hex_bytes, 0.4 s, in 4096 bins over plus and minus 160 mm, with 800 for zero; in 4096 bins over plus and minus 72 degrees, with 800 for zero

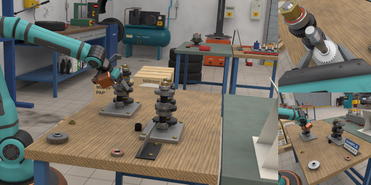R -77 400 1835, 48 71 52, 73 0 -68, 85. Base. Camera 536, 1 23 97, 100 -5 0

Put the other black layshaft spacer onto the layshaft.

75881F76B800800800399800800800
